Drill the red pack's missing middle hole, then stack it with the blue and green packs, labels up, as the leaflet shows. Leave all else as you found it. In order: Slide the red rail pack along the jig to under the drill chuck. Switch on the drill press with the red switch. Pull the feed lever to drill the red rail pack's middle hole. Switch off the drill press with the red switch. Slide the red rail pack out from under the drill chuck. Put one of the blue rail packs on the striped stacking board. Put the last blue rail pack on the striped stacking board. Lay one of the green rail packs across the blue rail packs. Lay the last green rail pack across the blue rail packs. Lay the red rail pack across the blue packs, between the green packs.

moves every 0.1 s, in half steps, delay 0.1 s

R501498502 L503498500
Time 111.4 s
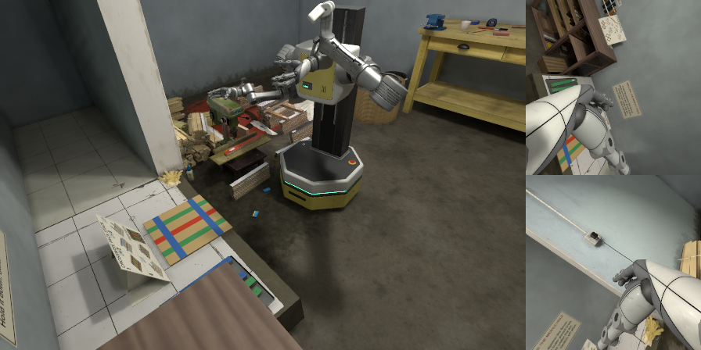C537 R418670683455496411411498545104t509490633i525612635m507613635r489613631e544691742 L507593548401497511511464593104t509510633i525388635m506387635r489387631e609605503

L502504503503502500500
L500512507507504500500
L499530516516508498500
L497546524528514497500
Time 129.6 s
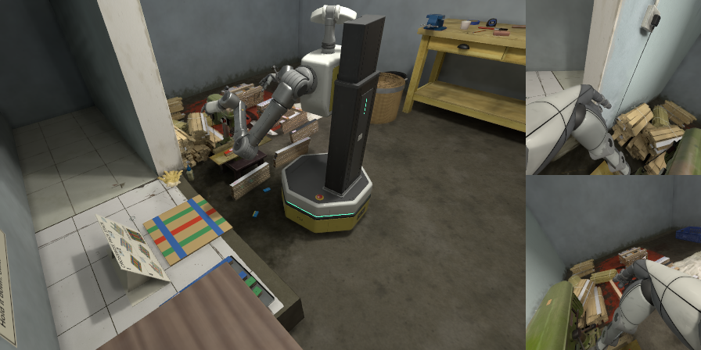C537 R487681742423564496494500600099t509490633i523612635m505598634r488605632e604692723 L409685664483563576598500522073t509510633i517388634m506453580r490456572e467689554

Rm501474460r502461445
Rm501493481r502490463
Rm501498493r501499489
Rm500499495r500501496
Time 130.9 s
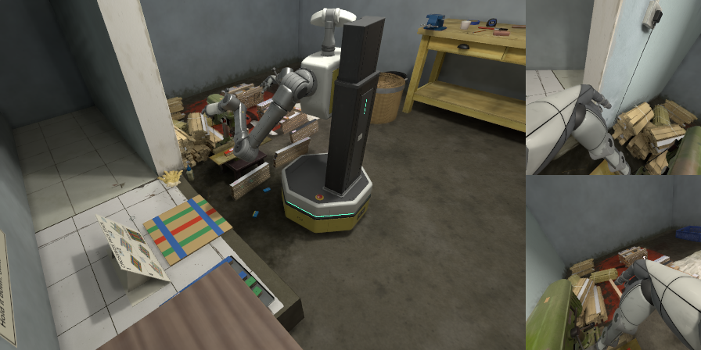C537 R487685742423564496494500600071t509490633i517608636m506547580r489544572e604696723 L409689664483563576598500522073t509510633i517388634m506453580r490456572e467693554

R502550499e502548496 L502552499e504548502
R502552499e502548496 L502552499e506548501
R502548499e500546497 L501546502e501546502
R502542499e497544500 L500540500e500544503
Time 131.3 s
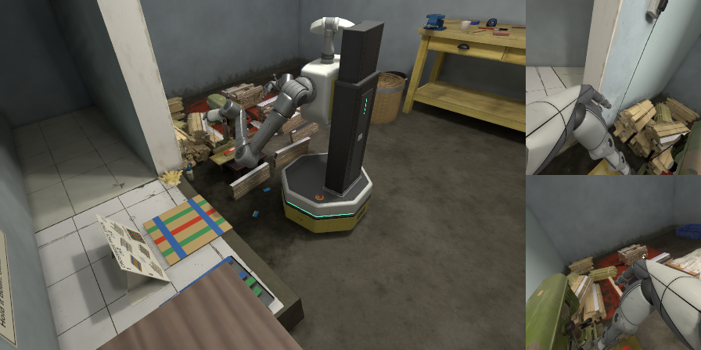C537 R487695742423564496494500600071t509490633i517608636m506547580r489544572e604706722 L409699664483563576598500522073t509510633i517388634m506453580r490456572e468702554

R500540500e498544501 L502540499e498542501
R500542500e498544501 L502542499e500544500
R503544500e500544500 L502544499e501544502
R503542500e500544500 L500540500e500544503
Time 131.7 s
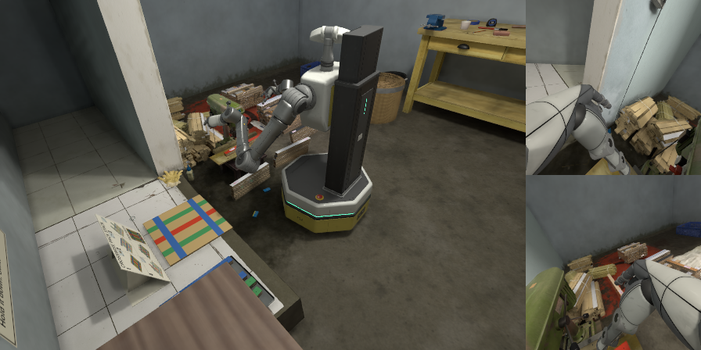C537 R487705742423564496494500600071t509490633i517608636m506547580r489544572e604715722 L409709664483563576598500522073t509510633i517388634m506453580r490456572e468711554

R502542499e497544500 L502542499e500544503
R500540500e496544501 L502540499e498544501
R500542500e498544501 L502544499e498544501
R502544499e500544500 L500544500e500546503
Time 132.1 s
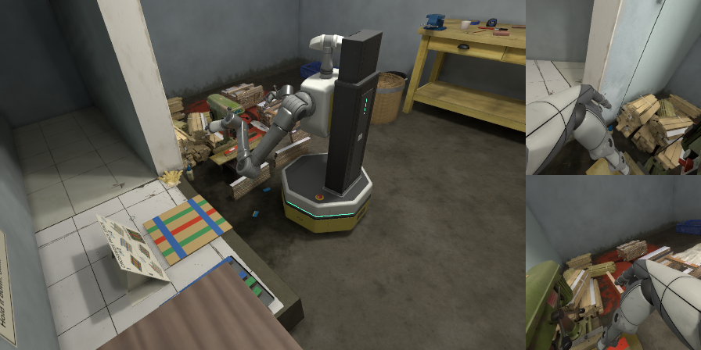C537 R487714742423564496494500600071t509490633i517608636m506547580r489544572e604724722 L409718664483563576598500522073t509510633i517388634m506453580r490456572e468721554

R502544499e500544500 L500542500e500544503
R502542499e499544498 L500542500e501544502
R500540500e497542500 L502540499e498542501
R500542500e498544501 L502542499e500544500
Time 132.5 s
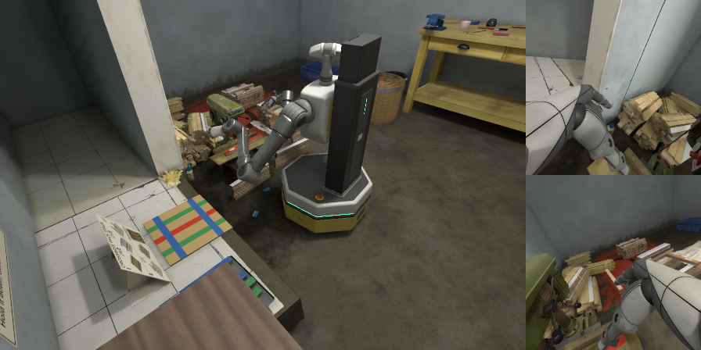C537 R487723742423564496494500600071t509490633i517608636m506547580r489544572e604733722 L409727664483563576598500522073t509510633i517388634m506453580r490456572e468730554

R502542499e498544501 L502540499e498544501
R502542499e498544501 L500542500e500544503
R502542499e500544500 L500542500e500544503
R500540500e498544501 L500540500e500544503
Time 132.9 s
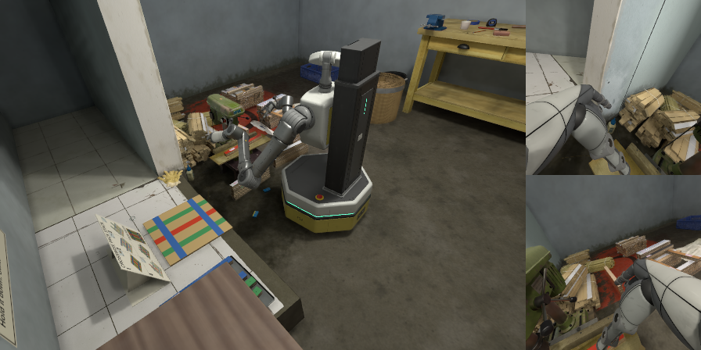C537 R487732742423564496494500600071t509490633i517608636m506547580r489544572e604742722 L409736664483563576598500522073t509510633i517388634m506453580r490456572e468739554

R500542500e499544498 L502542499e500544500
R500540500e498544501 L503540500e498542501
R502542499e500544500 L502542499e498544501
R502540499e498544501 L500540500e500544503
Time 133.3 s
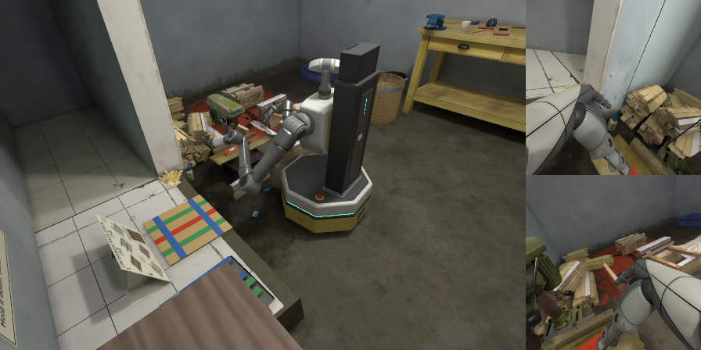C537 R487741742423564496494500600071t509490633i517608636m506547580r489544572e604751722 L409745664483563576598500522073t509510633i517388634m506453580r490456572e468748554

R502538499e497542502 L500536500e497542502
R500528500e495538506 L501528502e494538502
R501520502e496526505 L502518499e496526501
Re498512501 L502508499e498514501
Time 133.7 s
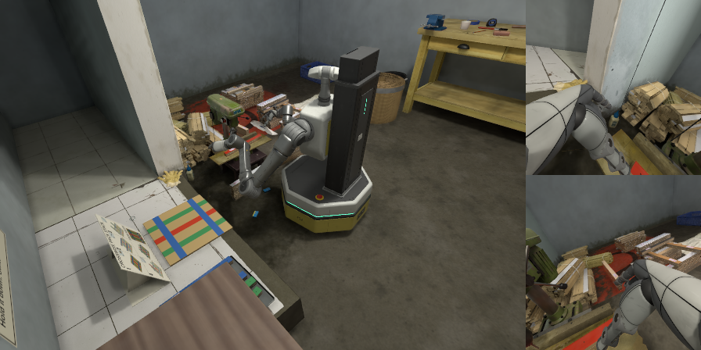C537 R487749742424564496494500600071t509490633i517608636m506547580r489544572e604760723 L409753664483563576598500522073t509510633i517388634m506453580r490456572e467756554

hold
hold
L500500500
hold
hold
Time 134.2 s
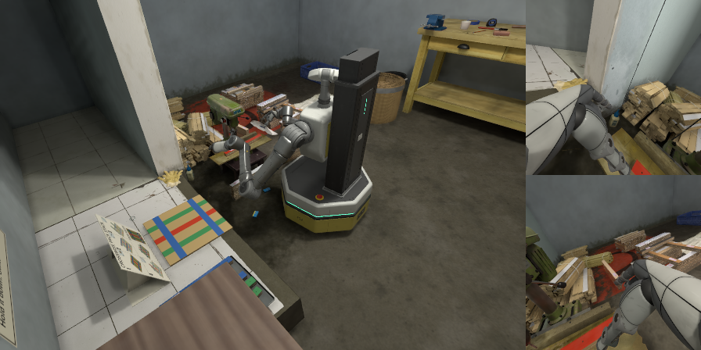C537 R487750742423564496494500600071t509490633i517608636m506547580r489544572e604761723 L409754664483563576598500522073t509510633i517388634m506453580r490456572e467758554

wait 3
R502500499t500502500i499502499 L503500500t500498501i499502501
R502506499500504500500t501506501i500499500 L505504504500498500500t501494501i500508501
R499516498498508501500t501509501i499496500 L510512510500496500500t501491501i499512501
R499532498498514501500t502510500i500495499 L515524521499492498500t502490500i500512500
R499546498497522500500t502510500i500496498 L524538530499488498500t501493500i500510500
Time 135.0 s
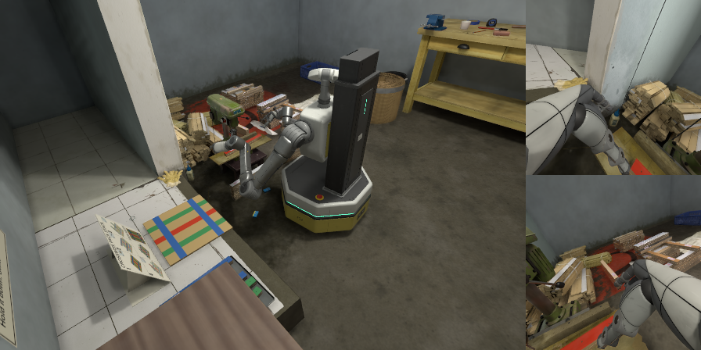C537 R487751742423564498497500600063t510496634i516602637m506547580r489544572e603763721 L410755665482563576597500523065t509506634i516396635m506453580r490456572e468759556

R498562501497530500500t502510500e481530452 L532550541500482497500i500510500
R497570500497534500500t502510500i500496499e477530450 L538558547500480497500t501498498i500511500
R497566500498532501500t502511500i500493500 L535554546500482497500t501494500i500511500
R499556498498526501500t502510500i500490500 L530544538499484498500t501491500i500505500e529522551
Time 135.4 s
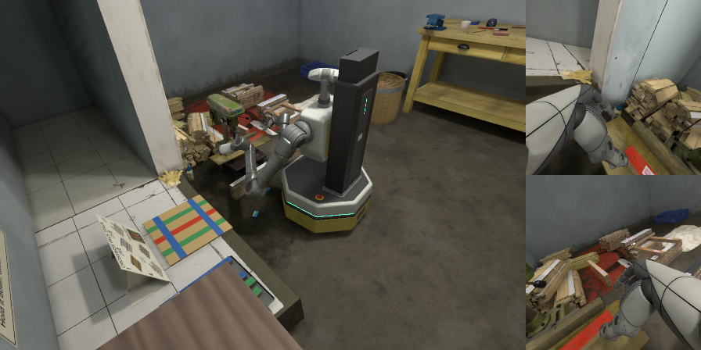C537 R487763743424564511516502599048t512508634i516597635m506547580r489544572e600768712 L416765673475563573594498534050t511498634i516410635m506453580r490456572e475766567

R497538500500518500500t502510500i500489500 L520530525499490498500t502490500i500505500
R499524498499512498500t502509500i500489500 L513518515499494498500t502489500i500504500
R500510500t501508500i500489500 Lt502490500
Rt501506500i500489500 L502500503500498500500t500498500i501505500r500500499
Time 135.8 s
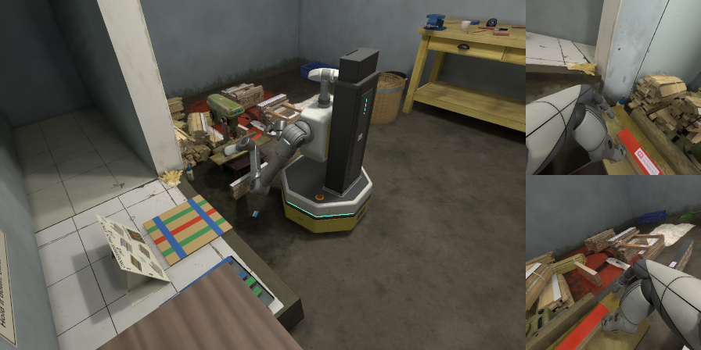C537 R486772743426564521530503595029t514521634i516584635m506547580r489544572e596772705 L420772679470564570591497541035t513486634i516417635m506453580r490456572e480770574

Rt499499500i500496500r500500499 L500498500t500488498i501517497m500500497r500500497
Rt501512497i502485497m500500497r500500497 Lt500502500i499500500m501500500r500501500
Rt500499500i500498500m501500500r500499500 Lt500499500i499495500m500500501r500500501
Rt499499500i499501500m500500501r500500501 Li499491501
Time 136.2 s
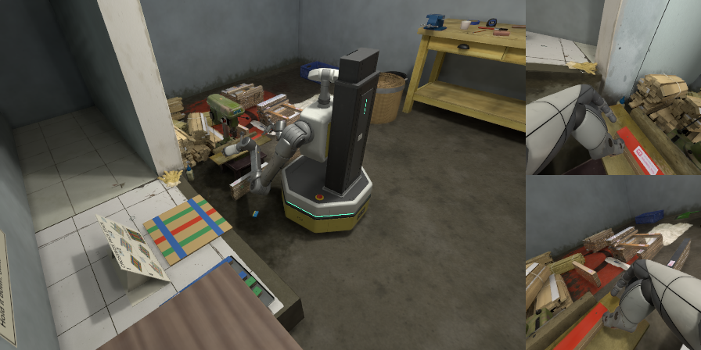C537 R486773743427565521531503595018t515526634i517573635m507547580r489544571e596772705 L420773679469564570591497542020t514477633i517429634m507453578r490457570e480770575

R500500500t500507499i500493499m500500499r500500499 L500500500
R497508500t500500501i499502501m500500501r500500501 L500508503
R494518499t500507499i500494499m500500499r500500499 L499520506
R490530500501502502500t499496501i499506501m500500502r500500501 L500536510
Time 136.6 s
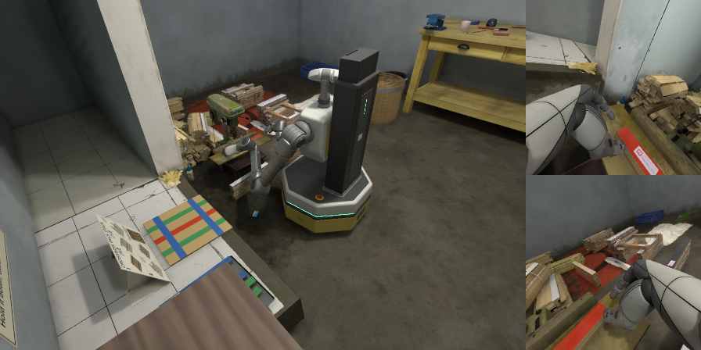C537 R486773743427565521530503595009t516532633i517567634m507547579r489544570e596772705 L420773679470564570591497542027t514480634i516420635m507453580r490456571e481770575

R484534499e497502492 L499542513
R482530498m500500501e492500496 L501532519
R480518497e486498498 L501514522500502500500
R478508493 L494502519
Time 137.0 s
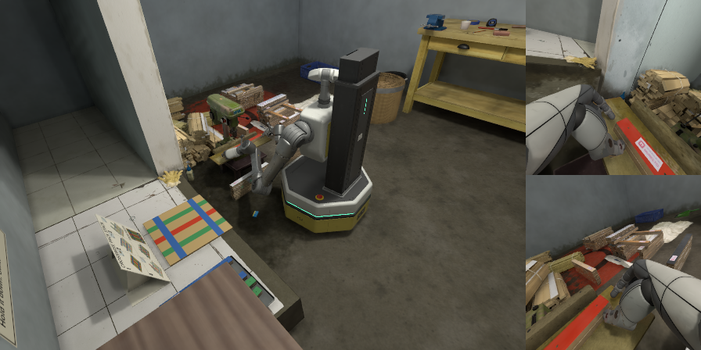C537 R483780743426564522531503595015t515529634i516573635m507547581r489543571e595773703 L420781682470564570591497542027t514480634i516420635m507453580r490456571e483771577

R474500491500502500500 L482498516502504499500
R469498490500504500500 L470496509502506499500e476486500
R467498489498506501500 L461498503500506500500t500499500e469482495
R466498487500508500500 L457498501500506500500
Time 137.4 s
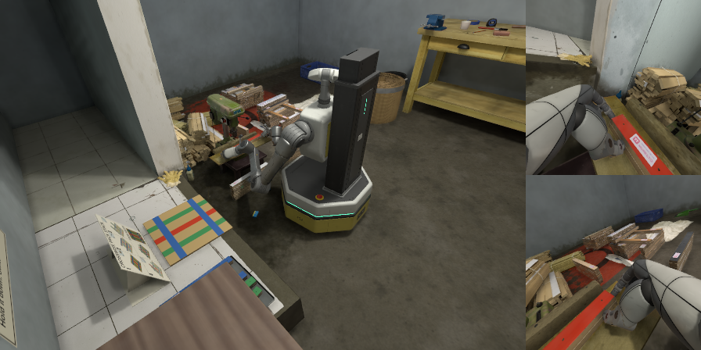C537 R478781742427564523533503594016t515528634i516574636m507547581r489544571e590772702 L417781686472564571592496540027t514480634i516420635m507453580r490456571e480769579

R466498487500508500500 L458498503500508500500
R467498489500506500500 L461498503
R471498494500506500500 L465496506501504502500
R478498503 L473496510501504502500
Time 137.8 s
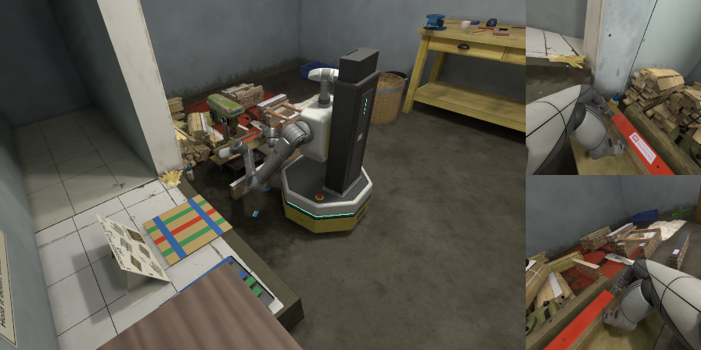C537 R471781740428564527538503593016t515528634i516575636m507547581r489544571e581772699 L408781686475565572593496535027t514479634i516419635m507453580r490456571e475766578

R484498509 L482498513
R491498511i500498499 L489498513
R493498510 L493498510
Re495494511 L496498508
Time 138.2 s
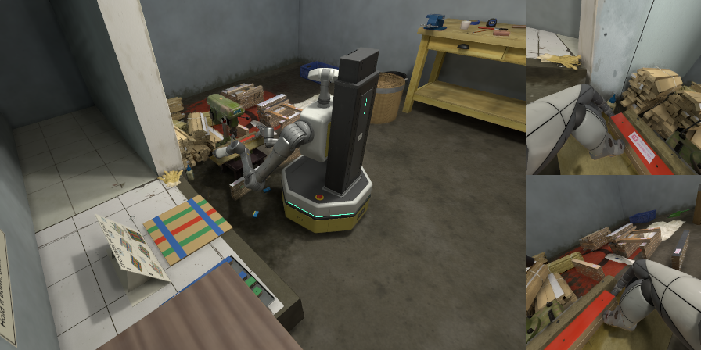C537 R467781741429564528539503592017t515527634i516574635m507547581r489544571e577770699 L404781689476564573594496534027t514479634i516419635m507453580r490456571e473764580

Ri500499500 Lt501494500i501505500m500500499r500500499
Rt500505499i500498500 Lt501489499i501509499m500500496r500500497
Rt501510498i501494499m500500497r500500498 Lt501486498i501511498
Rt501514497i501490498r500500497 Lt501488499i501509499m500500496r500500497
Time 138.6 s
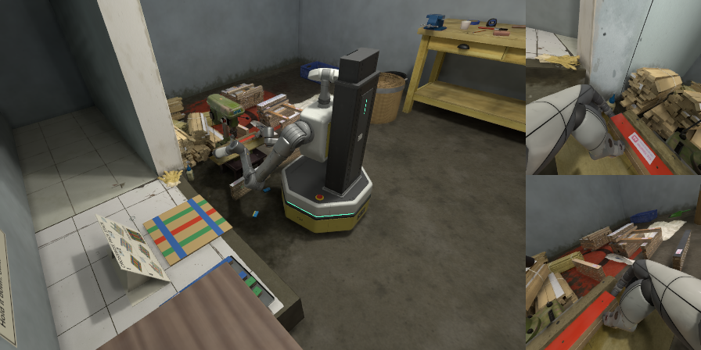C537 R467781741429565528538503592019t514525634i516573635m507547580r489544571e577770700 L403781689477564573594496533027t513480634i516420635m507453579r490456570e472764580

Rt501513498i501491498m500500496r500500497 Lt501490499i501507499m500500497r500500497
Rt501512498i501492498r500500498 L499498506t501491499i501505499
R498498504t501508498i501497499m500500499 L500498503t500494499i500503499m501500500r500500499
R501498502t499499499i500506500m500500502r500500502 L500498500t500498500i500499500m500500504r500500503
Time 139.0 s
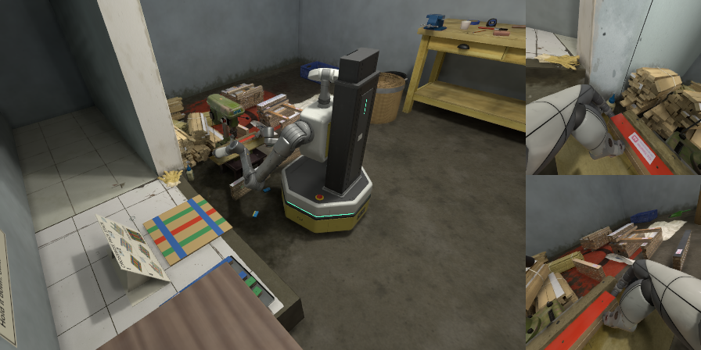C537 R467781741429565527538503592018t514525634i516571635m507547576r489544568e577770700 L403781689477564573594496533027t513480634i516421635m507453574r490456566e472764580

R504498499t499494500i500511501r500500504 L499498496t500501500i500496500m500500506r500500505
R508498497t499493500i500512501m499500502 L500498493t500502500
R512496496t499493500m499500502 L501496487i500497500e496498491
R514492495t500497500 L501490484
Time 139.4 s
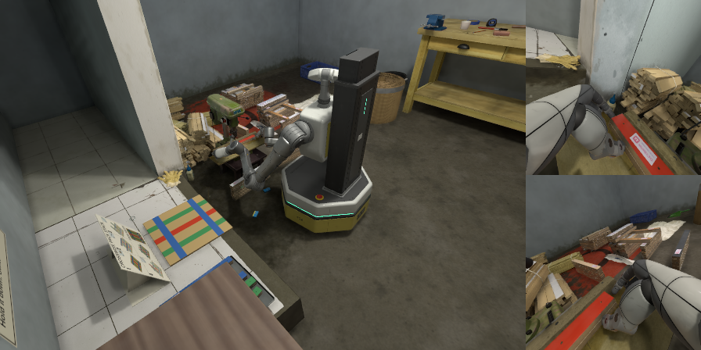C537 R468781741429564528539503592029t513519634i516583636m507547578r489544571e578770700 L403781688477564573594496533030t513482634i516417635m507453580r490456571e472764580

R515476494 L502474482
R517456493e507496517 L504454482
R518436494501496504500e511490529 L507432485501500502500
R517424496500490507500i500499500e515490531 L509416491504500502500
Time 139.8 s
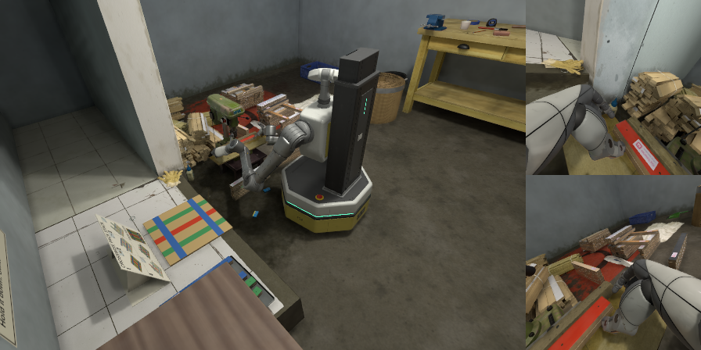C537 R471775740428564528539503592032t513517634i517584636m506547580r489544571e579770701 L404775684476564573594496534031t513482634i516416635m507453580r490456571e471763576

R508418501501480512500e522490531 L514402510511502505500
R500418507502472516500e528488539 L519396523515504507500
R494420509502468520500e531486544 L522392531516504508500
R493420510502468520500e533482546 L522394534517504510500
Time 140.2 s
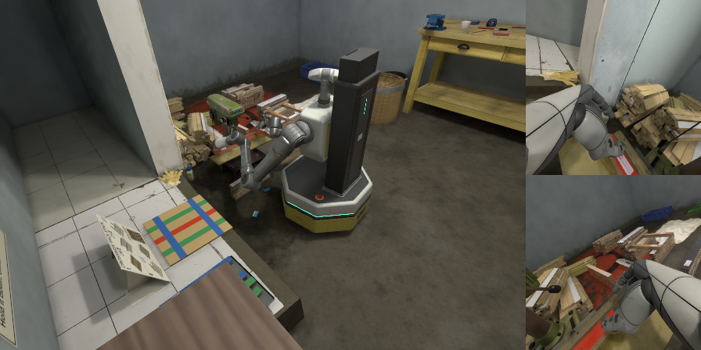C537 R472759740419557517524505597032t513517634i517583636m506547580r489544571e584768708 L407755686475557578595497532031t513482634i516416635m507453580r490456571e468761577

R493420510502468520500e531478547 L518404539517508510500
R493420510502468520500e529476548 L510422545516512508500
R494422509502468520500e529474548 L502450548513518505500
R493420510502468520500e526470547 L496472550512524503500
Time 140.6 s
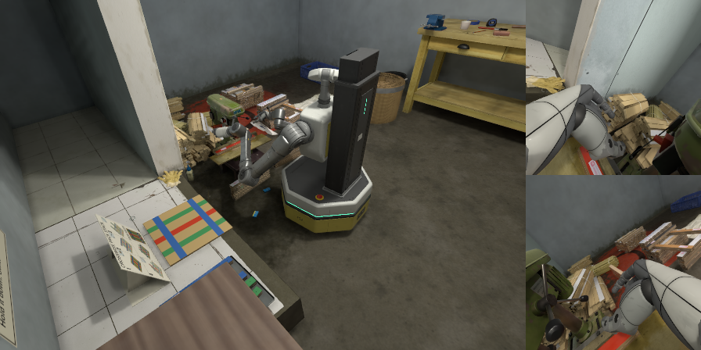C537 R470742741411545498501506600031t513518634i517583636m506547580r489544571e590764717 L410737695477547585597500526031t513482634i516416635m507453580r490456571e464757584

R493422510502468520500e525466549 L491484546511524502500
R493424510502470520500e524464547 L490484541508522501500
R493430510501472519500e520464542 L493480525506514501500
R493440507502476516500e516466536 L499478508
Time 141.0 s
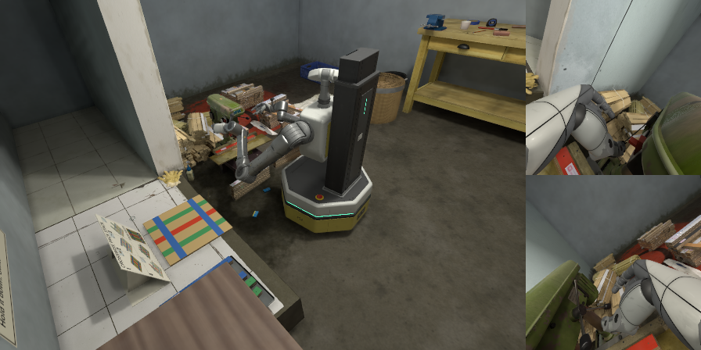C537 R468726742408532479478503598031t513518634i517583636m506547580r489544571e594757727 L408733705491541591599500510031t513482634i516416635m507453580r490456571e461754586

R496458505501484512500e511476526 L500478500500502500500
R498474504500490507500 L502478499
R500486503 L502478499
R500494500501498502500 L500484500
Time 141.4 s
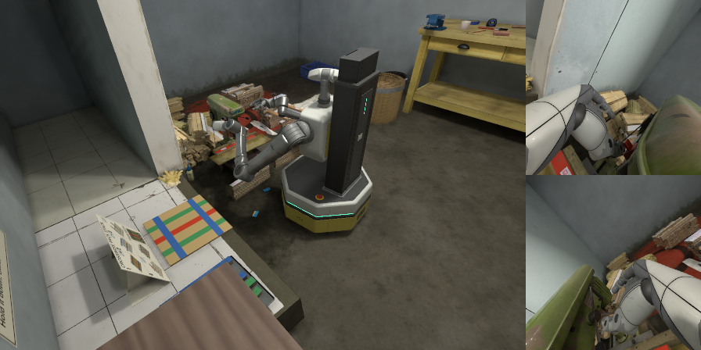C537 R467718743409526469468500595031t513518634i517583636m506547580r489544571e597751733 L408729705492541591600500509030t513481634i516416635m507453580r490456571e458751587

L500490500
hold
hold
hold
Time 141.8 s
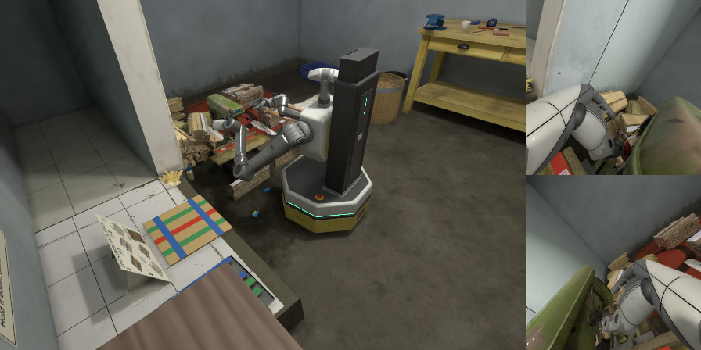C537 R467718743409526469467500595031t513518634i517583636m506547580r489544571e597751733 L408728705492541591600500509031t513482634i516416635m507453580r490456571e458750587

hold
R494502495 L501506494500498500500
R485504486 L502514486499494498500
R478508479 L503520466496484498500
